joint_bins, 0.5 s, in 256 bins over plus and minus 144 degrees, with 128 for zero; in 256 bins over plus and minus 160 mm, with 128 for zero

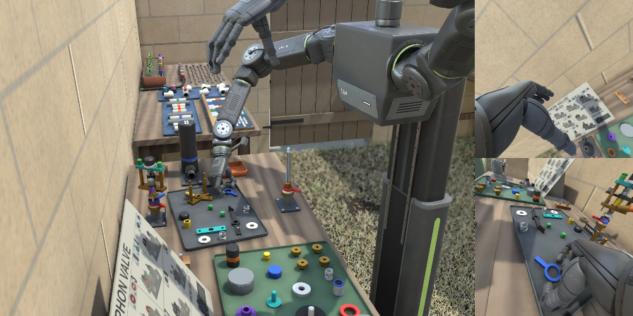R joints 69 56 -116 91 137 -19 -47, 438 -201 858, -26 28 -92, 74 67 0, 27, tips 13 12 91, 13 67 91, 5 37 63, -8 33 56, -18 33 50. L joints 152 53 -131 86 107 -72 25, 543 340 1383, 0 0 -100, -100 0 0, 81, tips 13 10 103, 18 -89 104, 3 -90 105, -11 -90 102, -24 -88 86. Torso joints 837. Base. Camera 745 993 1522, -25 -88 -40, -96 28 -3

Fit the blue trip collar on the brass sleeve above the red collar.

128 128 128 128 128 128 128 72 128 131 128 128 125 128 128 128 128 128 128 128 128 128 128 128 128 128 128 128 128 128 255 128 128 128 128 128 128 128 128 128 128 128 128 128 128 128 128 128 128 128
